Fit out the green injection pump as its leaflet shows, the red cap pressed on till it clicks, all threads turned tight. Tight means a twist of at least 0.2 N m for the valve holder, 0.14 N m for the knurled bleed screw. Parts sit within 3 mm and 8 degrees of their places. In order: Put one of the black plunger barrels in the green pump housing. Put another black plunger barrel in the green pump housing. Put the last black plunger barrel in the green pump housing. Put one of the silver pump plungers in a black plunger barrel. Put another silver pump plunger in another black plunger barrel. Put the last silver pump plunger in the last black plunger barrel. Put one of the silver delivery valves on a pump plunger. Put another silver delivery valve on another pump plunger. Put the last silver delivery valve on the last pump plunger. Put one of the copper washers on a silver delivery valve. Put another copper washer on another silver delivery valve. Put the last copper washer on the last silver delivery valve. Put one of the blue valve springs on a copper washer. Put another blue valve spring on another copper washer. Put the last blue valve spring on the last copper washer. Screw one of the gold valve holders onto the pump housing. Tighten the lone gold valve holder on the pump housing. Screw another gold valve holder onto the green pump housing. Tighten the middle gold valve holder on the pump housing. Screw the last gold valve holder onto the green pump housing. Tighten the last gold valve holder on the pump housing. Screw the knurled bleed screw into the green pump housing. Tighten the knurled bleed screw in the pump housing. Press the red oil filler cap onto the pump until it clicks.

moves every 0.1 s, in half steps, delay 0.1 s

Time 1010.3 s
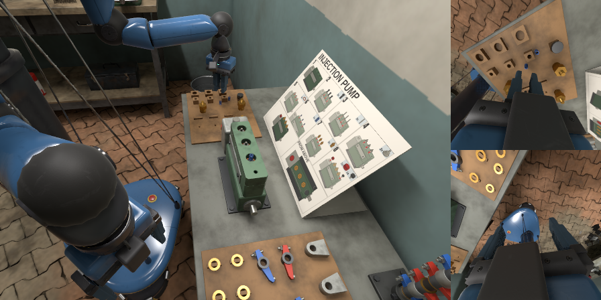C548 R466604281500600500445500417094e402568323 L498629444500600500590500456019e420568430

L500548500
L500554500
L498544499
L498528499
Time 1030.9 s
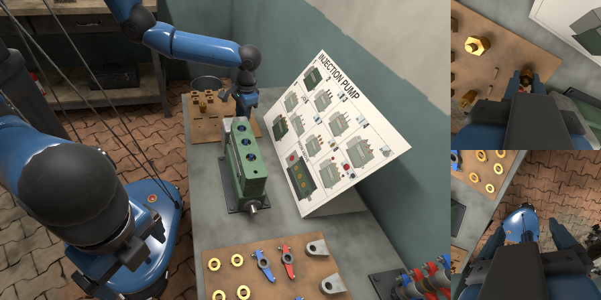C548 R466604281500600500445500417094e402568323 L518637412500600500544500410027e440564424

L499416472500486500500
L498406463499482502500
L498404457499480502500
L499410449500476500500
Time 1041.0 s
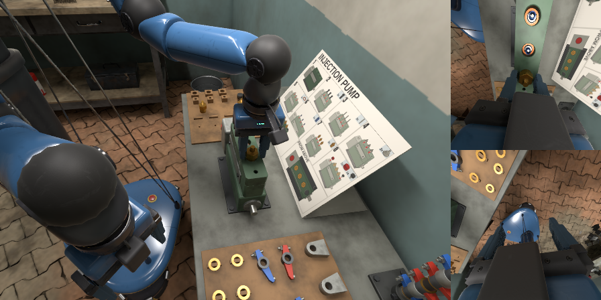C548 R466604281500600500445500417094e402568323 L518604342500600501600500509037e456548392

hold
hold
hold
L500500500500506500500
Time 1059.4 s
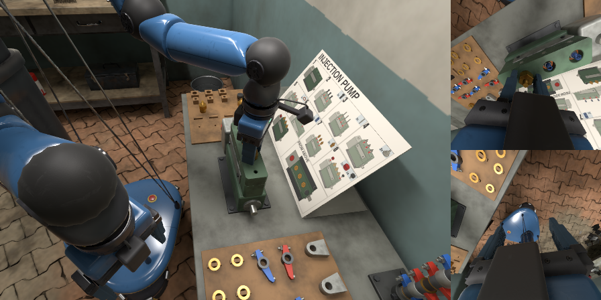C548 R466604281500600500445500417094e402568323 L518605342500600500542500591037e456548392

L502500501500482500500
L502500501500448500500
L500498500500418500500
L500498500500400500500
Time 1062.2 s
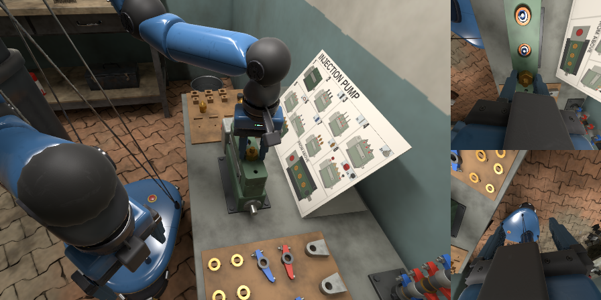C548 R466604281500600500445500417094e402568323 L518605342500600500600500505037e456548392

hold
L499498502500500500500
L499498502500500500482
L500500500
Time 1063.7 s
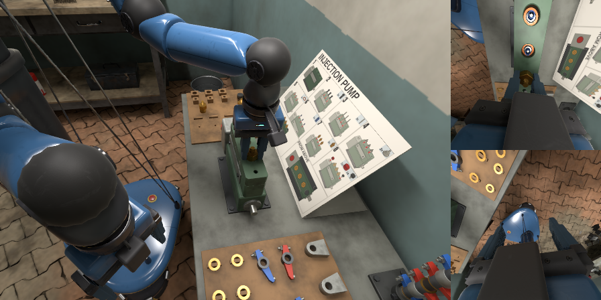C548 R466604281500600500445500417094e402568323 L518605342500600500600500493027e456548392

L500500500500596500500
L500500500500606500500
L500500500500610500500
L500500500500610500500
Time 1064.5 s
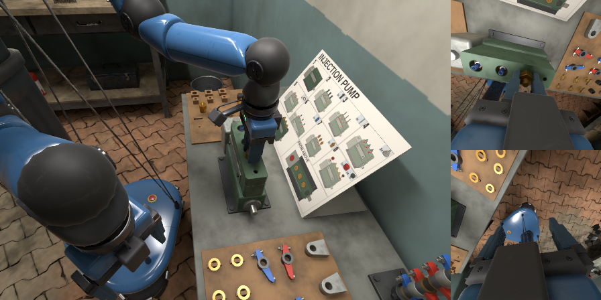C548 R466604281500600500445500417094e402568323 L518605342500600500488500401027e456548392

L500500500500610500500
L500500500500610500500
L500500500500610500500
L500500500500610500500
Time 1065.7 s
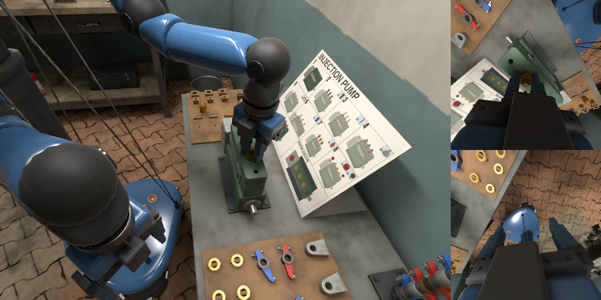C548 R466604281500600500445500417094e402568323 L518606342500600500438500579027e456548392

L498500499500562500500
L498500499500558500500
L498500499500558500500
L500500500500544500500
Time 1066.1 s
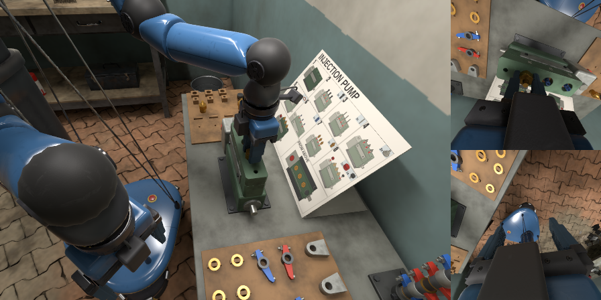C548 R466604281500600500445500417094e402568323 L518606342500600500480500598028e456548392

L500500500500522500500
L500500500500508500500
hold
hold
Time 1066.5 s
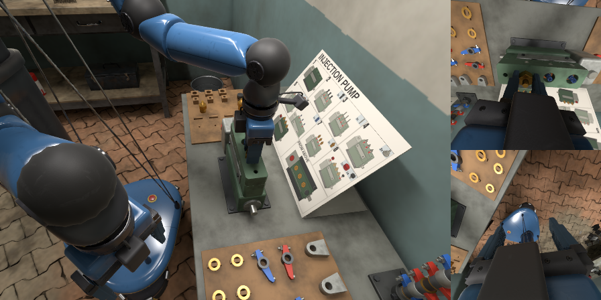C548 R466604281500600500445500417094e402568323 L518606342500600500494500600029e456548392

L500500500500502500510
L500500500500502500509
hold
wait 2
L500498500
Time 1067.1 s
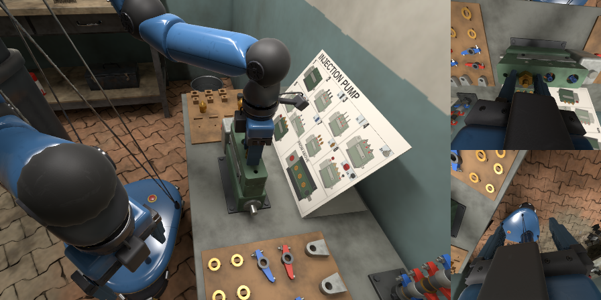C548 R466604281500600500445500417094e402568323 L518606342500600500495500600038e456548392

hold
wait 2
L500482500
L499462504500498500500
L495452515500492500500
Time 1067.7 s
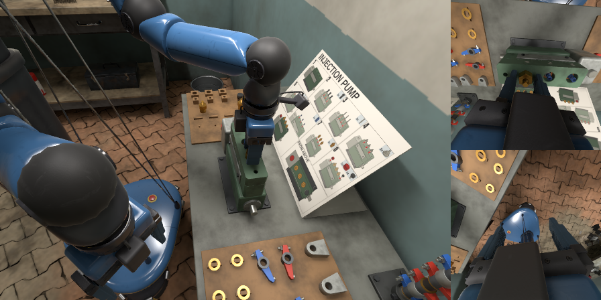C548 R466604281500600500445500417094e402568323 L518603342500600500495500600038e456548392

L487454529500484500500
L481472546500474500500
L477494558500466500500
L475510563500464500500
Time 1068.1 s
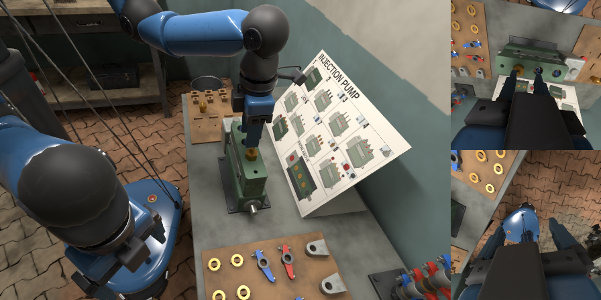C548 R466605281500600500445500417094e402568323 L515595350500600500480500598038e452554398

L475516563500464500500
L475516563502464501500
L475516563502464501500
L475516563499464502500
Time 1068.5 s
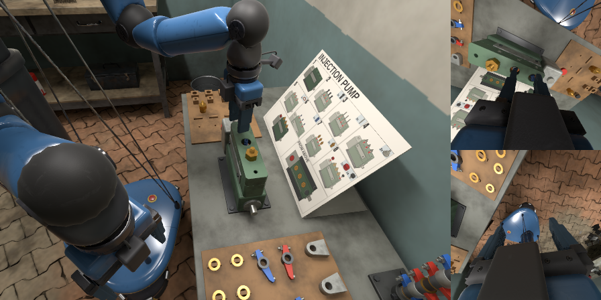C548 R466604281500600500445500417094e402568323 L509599365500600500451500587038e444560408

L476516561499464502500
L476516561502464501500
L475518563502464501500
L475522563500466500500
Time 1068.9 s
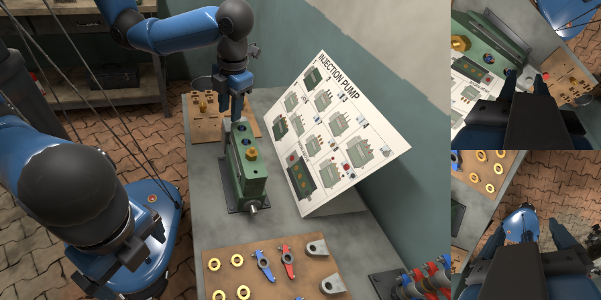C548 R466604281500600500445500417094e402568323 L504602377500600500431500572038e435564416

L476524561500466500500
L474528561502464501500
L474530561502464501500
L476532561500464500500
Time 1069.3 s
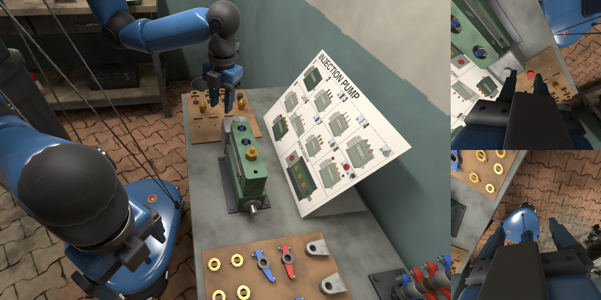C548 R466604281500600500445500417094e402568323 L498608391500600500414500551038e425567423

L475532563500464500500
L475532563500464500500
L476530561502466501500
L476532561503466499500
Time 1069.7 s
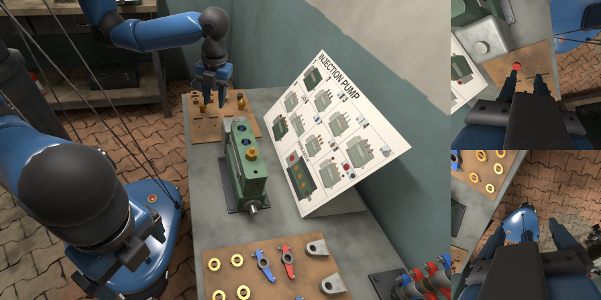C548 R466604281500600500445500417094e402568323 L492616406500600499403500523038e416568427

L476532561501464498500
L475530563500464500500
L475530563500464500500
L474532561502464501500
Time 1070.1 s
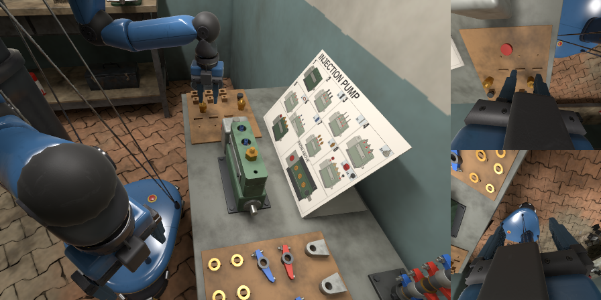C548 R466604281500600500445500417094e402568323 L487622419500600499400500499038e407568429

L475530559502466501500
L481524548500472500500
L485518535500480500500
L493510519503490499500
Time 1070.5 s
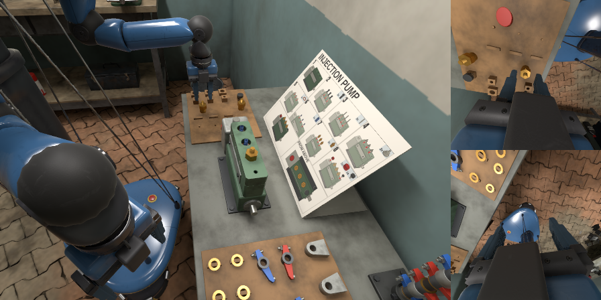C548 R466604281500600500445500417094e402568323 L482628430500600499403500475038e402568428

L498502506
hold
hold
L500514500499498502500
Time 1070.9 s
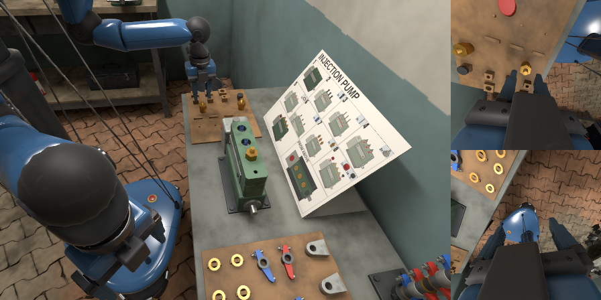C548 R466604281500600500445500417094e402568323 L482629432501600500404501473038e402568428

L500528500
L500538500500498500500
L502542501
L500534500
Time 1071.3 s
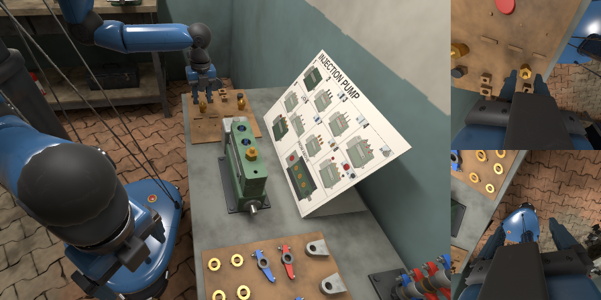C548 R466604281500600500445500417094e402568323 L482635432500600500404500471038e403568428

L500522500
L500510500
hold
hold
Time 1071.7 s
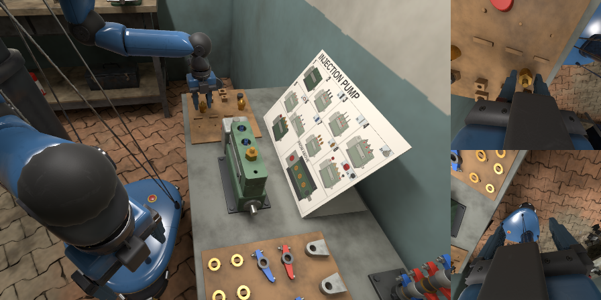C548 R466604281500600500445500417094e402568323 L482640432500600500404500471038e403568428

L500500500500500500481
hold
hold
hold
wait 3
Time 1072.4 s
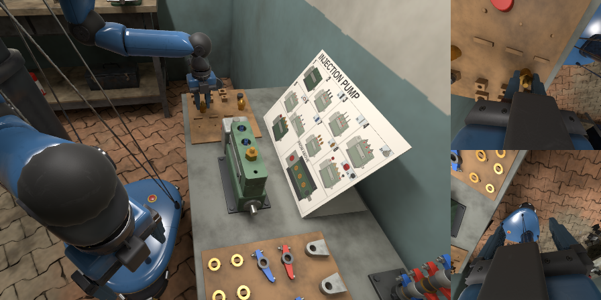C548 R466604281500600500445500417094e402568323 L482640432500600500404500471027e403568428

L500500500500500500492
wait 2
L501482496500494500500
L504466489500488500500
L510460478500480500500
L514462467500470500500
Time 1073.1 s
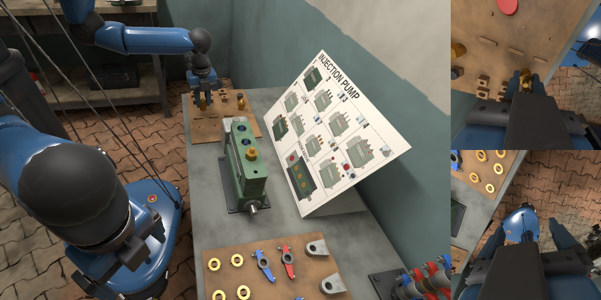C548 R466604281500600500445500417094e402568323 L483633428500600500408500460027e403568428

L515466463500464500500
L515468463500464500500
L515470463498466499500
L517470464498464499500
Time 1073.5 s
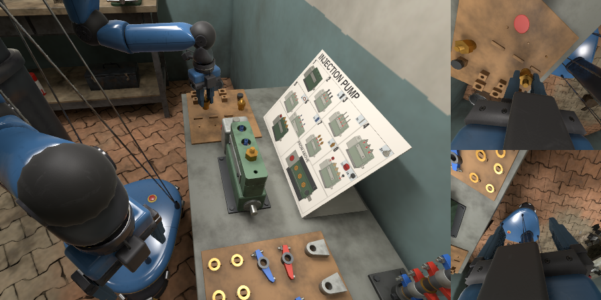C548 R466604281500600500445500417094e402568323 L487626420500600500423500437027e407568429

L515472465499464502500
L515472463499464502500
L517470464500464500500
L515470463500466500500
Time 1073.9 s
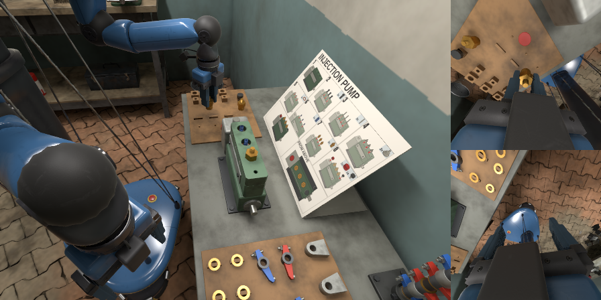C548 R466604281500600500445500417094e402568323 L490621413500600500441500420027e412568428

L515470463498466499500
L515470465498464499500
L515470465500464500500
L515472463500464500500
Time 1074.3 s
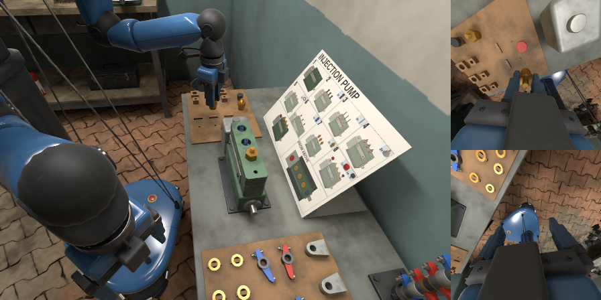C548 R466604281500600500445500417094e402568323 L493614405500600500464500407027e417568427

L515472463500464500500
L515472463500464500500
L517472464500466500500
L517474464497466501500
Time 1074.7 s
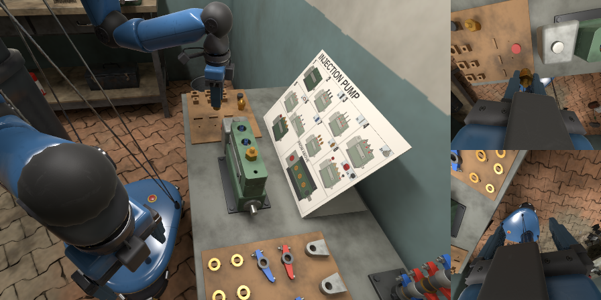C548 R466604281500600500445500417094e402568323 L497608397500600501491501400027e424567424

L515478465498464499500
L515480465500464500500
L515480463500464500500
L515480463498464499500
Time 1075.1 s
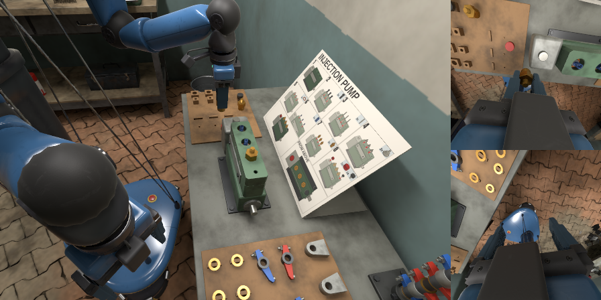C548 R466604281500600500445500417094e402568323 L501604389500600500518500402027e430566420

L515480463499466497500
L515480463499466497500
L517482464498464499500
L515484463498464499500
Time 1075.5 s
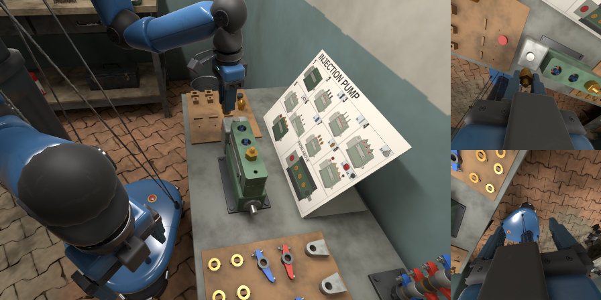C548 R466604281500600500445500417094e402568323 L504600381501600500544499410027e436564416

L515484463498464499500
L515486465498466499500
L515488465498466499500
L515490463499464502500
